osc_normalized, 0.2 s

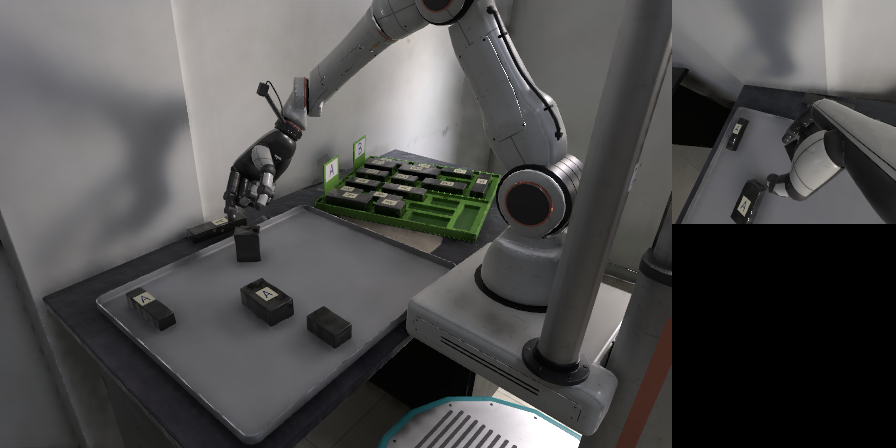R 585 226 136, -54 62 -56, 82 25 -51, 44, tips 21 21 176, 22 111 178, 9 62 105, -14 57 93, -31 55 84. Camera -193 732 573, 62 -63 -46, -71 -70 0

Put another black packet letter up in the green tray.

[0.081, -0.063, -0.037, 0.159, -0.157, 0.262, 0.36, 0.000, 0.000, 0.000, 0.000, 0.000, 0.000, 0.000, 0.000, 0.000, 0.000, 0.000, 0.000, 0.000, 0.000, 0.000]
